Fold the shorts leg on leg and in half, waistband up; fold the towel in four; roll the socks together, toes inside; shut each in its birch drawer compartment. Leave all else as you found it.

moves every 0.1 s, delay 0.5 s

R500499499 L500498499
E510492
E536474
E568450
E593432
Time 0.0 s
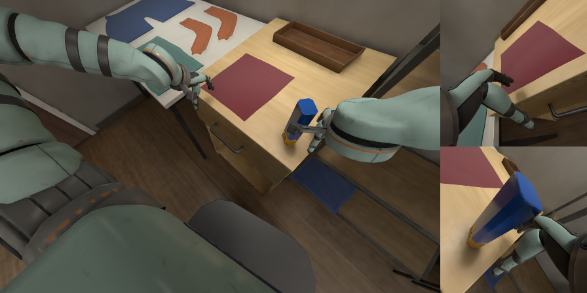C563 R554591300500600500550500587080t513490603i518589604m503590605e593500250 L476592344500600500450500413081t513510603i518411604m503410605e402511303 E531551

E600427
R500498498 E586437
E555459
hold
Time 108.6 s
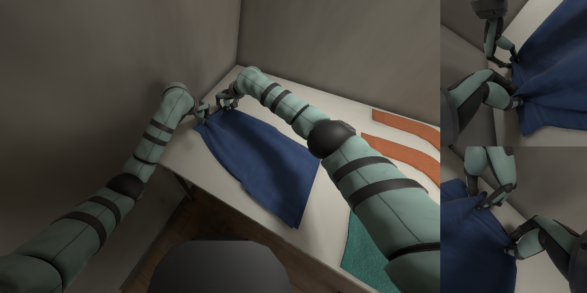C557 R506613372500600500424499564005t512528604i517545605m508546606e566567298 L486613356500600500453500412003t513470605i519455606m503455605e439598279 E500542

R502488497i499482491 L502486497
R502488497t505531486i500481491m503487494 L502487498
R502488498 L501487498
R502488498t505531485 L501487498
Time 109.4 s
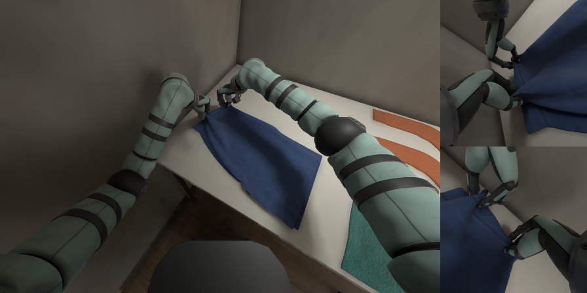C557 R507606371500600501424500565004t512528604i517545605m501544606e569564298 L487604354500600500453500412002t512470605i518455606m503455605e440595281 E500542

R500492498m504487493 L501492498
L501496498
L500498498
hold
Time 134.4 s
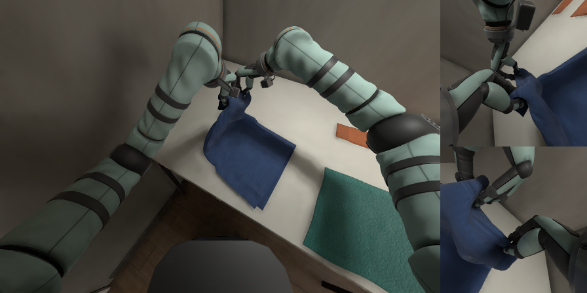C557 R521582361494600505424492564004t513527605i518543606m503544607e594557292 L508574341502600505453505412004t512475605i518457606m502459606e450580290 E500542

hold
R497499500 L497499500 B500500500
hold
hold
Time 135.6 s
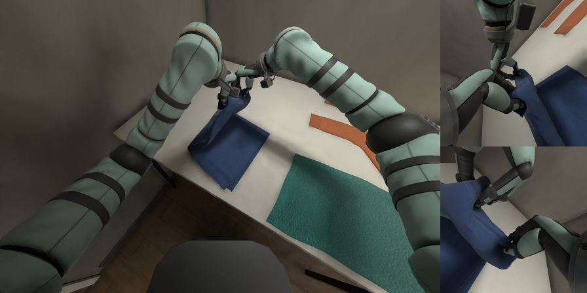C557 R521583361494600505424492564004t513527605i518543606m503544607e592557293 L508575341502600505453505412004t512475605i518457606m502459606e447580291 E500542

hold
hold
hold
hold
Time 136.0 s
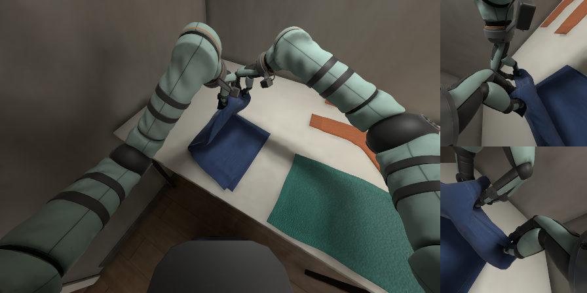C557 R521583361494600505424492564004t513527605i518543606m503544607e592557293 L508575341502600505453505412004t512475605i518457606m502459606e448580291 E500542

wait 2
R502501497501500501500 L503501496
R504504496 L507504493
R506505495502500502500 L509504491
R506505495502500502500 L509505492e498499500
R506505495502500502500t504535483 L509506492e494496502
R505506495502500502500 L508506492e497499501
R506507495502500502500 L509507492
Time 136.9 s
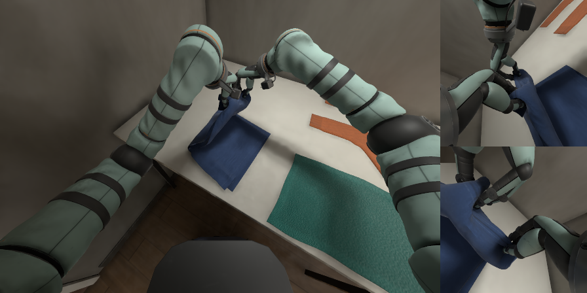C557 R522584360493600506424491564004t513527605i518543606m503544607e593558292 L510576340502600505453505412004t512475605i518457606m502459606e448581291 E500542

R506507495502500502500 L509508492
R506508495502500502500 L509509492e499501499
R506508495502500502500 L509510491e494498502
R505508495502500502500 L508510492500500499500e497500500
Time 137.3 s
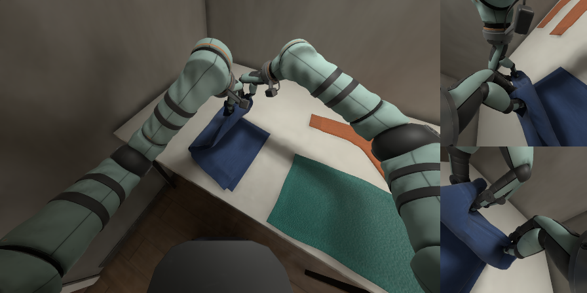C557 R524587358490599509424486564004t513527605i518543606m503544607e597562289 L514580337502600505453505412004t513475605i518457606m502459606e447581291 E500542

R505509496502500502500 L507510493
R505508496502500502500 L507510493
R504509495502500502500 L507512492
R504509496502500502500 L506512492
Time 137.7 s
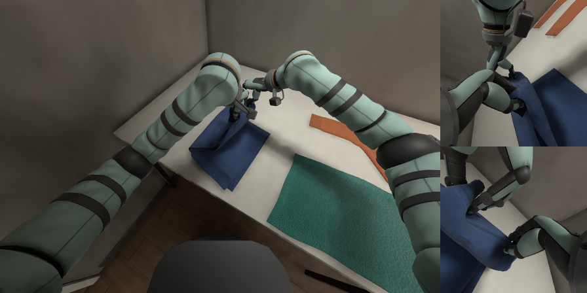C557 R527591357486598512425482563004t513527605i518543606m503544607e601565286 L518584334502600505453505412004t513475605i518457606m502459606e447581290 E500542

R504509497502500502500 L505512493
R504509497502500502500 L505512494e497501500
R504509497502500502500 L505512494e494496503
R503508497502500502500 L504512494e496498501
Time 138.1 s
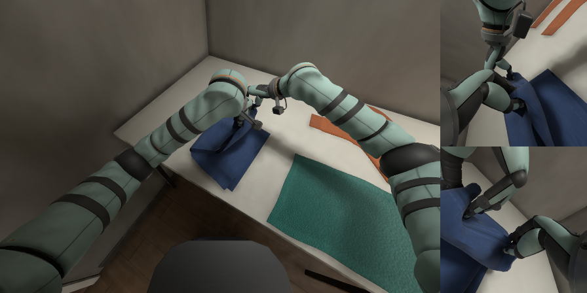C557 R529595355484598514425478563004t513527605i518543606m503544607e604569282 L522590332503600505453506412004t513475605i518457606m502459606e448584289 E500542

R503508497502500502500 L504512494e499503498
R502508498 L503512495
R502507498501500501500 L503512495
R502507498502500502500 L502511495
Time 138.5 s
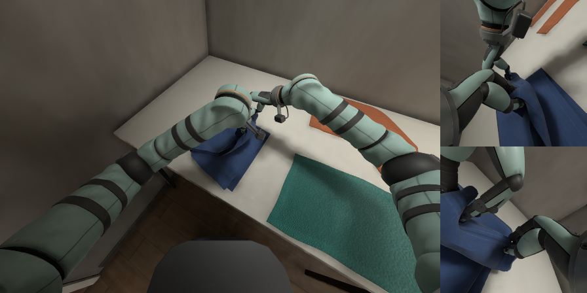C557 R531600354480597517426474562004t513527605i518543606m503544607e606573279 L524596330503600505453506412004t513474605i518456606m502459606e447585288 E500542

R502506498 L502510495
R500503499 L501506496
hold
hold
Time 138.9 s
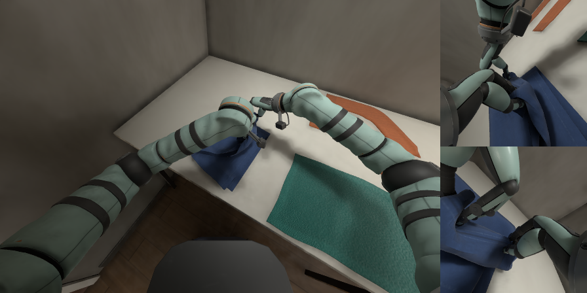C557 R533604353478596518426472562004t513527605i518543606m503544607e607576276 L526602329503600505453506412004t513474605i518456606m502459606e447587287 E500542

hold
R500498500t503531486i498483491m501488492 L499499497t503470487i497522489m502510494
R501498499t502515495i499499498m500502498 L499499496t501486495i500503498m501495499
R502498499t500494499i500515500m500513499 L498499495t500505499i500485500m500480501
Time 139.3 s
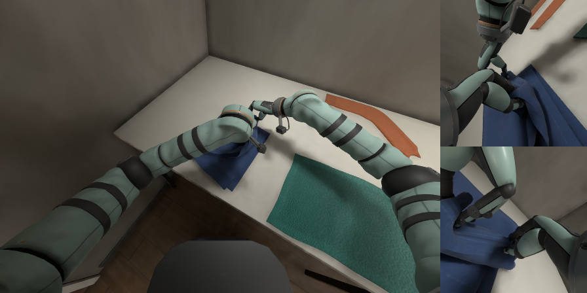C557 R533606352477595519427470561004t513527605i518543606m503544607e608578275 L527605328503600505453506412004t513474605i518456606m502459606e447588286 E500542

R502498499t501486500i500519501m501517499 L498498495t500513500i499480499m500475501
R501498498t500483499i500519499m501520498 L497498496t499517500i499481497m501479498
R501498497t500485499i500514499 L497498497m501490498
R501498497t500495500i500506499m500506499 L498499497t500505500i500495499
R502498498 L498499497i500500501m500501500
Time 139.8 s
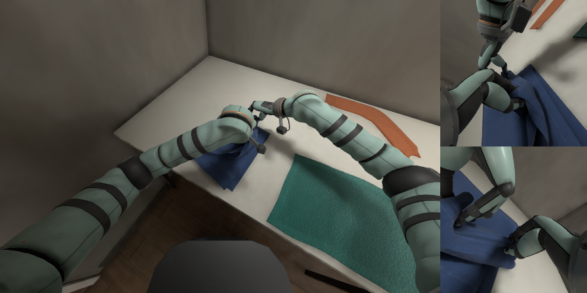C557 R534606352477595519427470561008t512527605i518547606m503549607e609577274 L526606328503600505453506412008t513472604i518451607m503453606e447589286 E500542

R502498498t500502500i500499500m500498500 L498498497t500499500i500502501m500501500
R502498497t500502500 L498498497
L497498496t500499500
R501498498 L497498496
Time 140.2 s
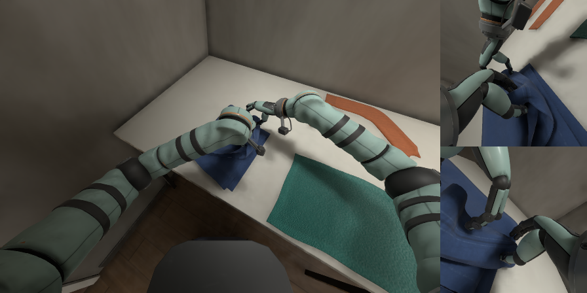C557 R535606351477595519427470561043t512511604i518566605m504567605e609577274 L526605326503600505453506412042t512488604i518433604m504434605e446589286 E500542

R502498497 L498499497
L498499497
R500498498
hold
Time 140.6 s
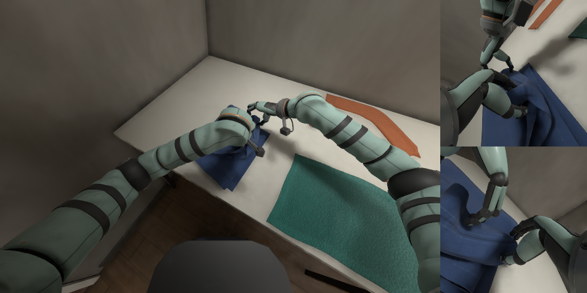C557 R536606351477595519427470561040t513513604i518566605m504566605e610577273 L525605325503600505453506412040t513487604i518434605m503434605e445590285 E500542

hold
hold
hold
hold
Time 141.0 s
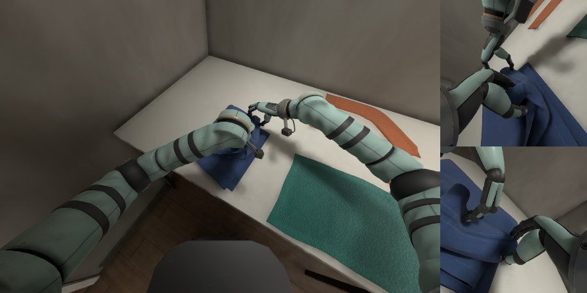C557 R537606350477595519427470561040t513513604i518566605m504566605e611577272 L525606325503600505453506412040t513487604i518434605m503434605e445590285 E500542

R498498500
hold
R499498499
hold
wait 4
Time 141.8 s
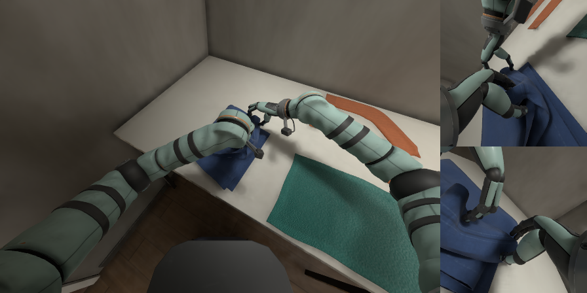C557 R537606351477595519427470561040t513513604i518566605m504566605e611577273 L525606325503600505453506412040t513487604i518434605m503434605e445590285 E500542

R499491500499500499500 L498488499
R499484501498500498500 L498478500
R498482501498500497500 L497476501
R497482501497500496500 L495478501
R496483502497500496500 L493483502
R496484503497500496500 L491488504499500500500
R495487504496501496500 L489491505
R494490504496502496500 L487492506499501501500
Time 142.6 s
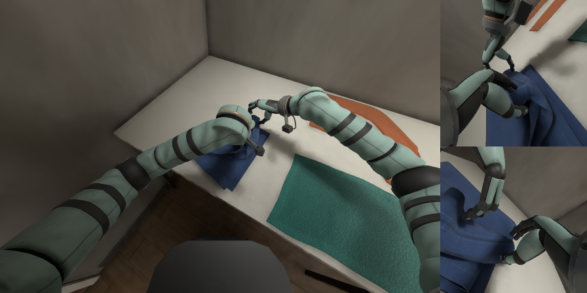C557 R537602351479596518426472562039t513513604i518565605m504566605e611573275 L524600325503600505453506412040t513487604i518434605m503434605e446588287 E500542

R491492505496502496500 L483494508
R489494506496502495500 L480495510499501501500
R487494507497503495500 L478496511499501501500
R486495508497503496500 L477496511499501501500
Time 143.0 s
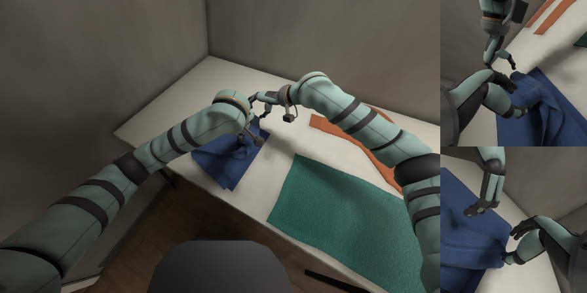C557 R536596352485598513425480563039t513513604i518565605m504566605e608568280 L521594327503600504453505412040t513487604i518434605m503434605e444585288 E500542

R484496509497503496500 L476496511
R484496509497502496500 L476497512499500501500
R485496508497502497500 L476498512
R486498507498502497500 L477498512499501500500
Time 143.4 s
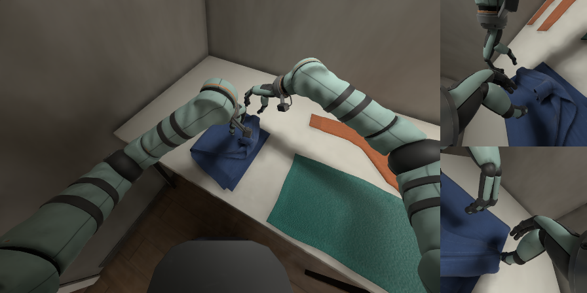C557 R532594355492599507426489566039t513513604i518565605m504566605e603563286 L514592331501600502451503413040t513487604i518434605m503434605e439584289 E500542

R491498504 L486498507
hold
R500498499500501500500
hold
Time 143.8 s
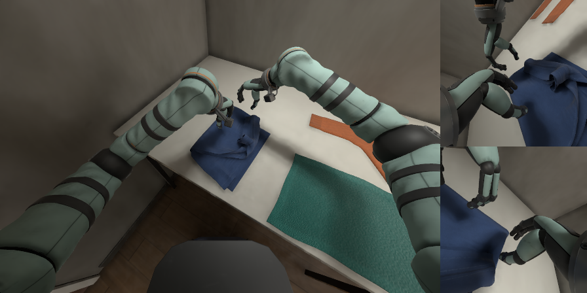C557 R526592359498600502428497570039t513513604i518565605m504566605e594560292 L503591336500600501451501413040t513487604i518434605m503434605e432583289 E500542

hold
R499502498500498500500t500502500i500498500m500498500 L503502498t500497500i500503500m500503500
R498506497500497500500t500508500i500492500m500492500 L507505496t500495500i500505500m500505500
R497508496500497500500t500511500i500488500m500488500 L509506496m500505500
